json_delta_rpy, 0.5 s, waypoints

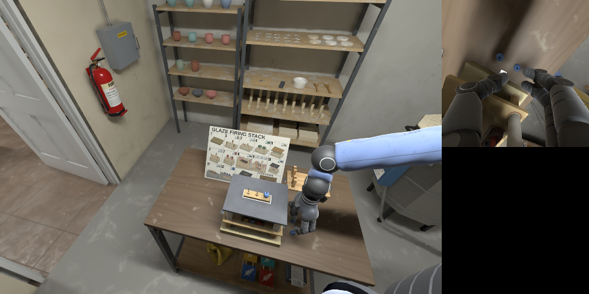R 432 -439 101, -1 -1 -100, -100 1 1, 26, tips 0 -25 177, 15 23 178, -15 23 178. Base. Camera 135 -30 906, 71 -18 -68, -25 -97 0

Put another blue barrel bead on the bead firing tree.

{"arm": {"position": {"x": -3.8, "y": 2.4, "z": -80.1}, "rotation": {"roll": 0.2, "pitch": -0.6, "yaw": 2.1}, "thumb": {"thumb_x": 0.0, "thumb_y": -0.3, "thumb_z": 0.1}, "index": {"index_x": 0.0, "index_y": 0.3, "index_z": 0.1}, "middle": {"middle_x": 0.0, "middle_y": 0.3, "middle_z": 0.1}}, "base": {"forward": -0.1, "left": 0.0, "turn_left": 0.0}}
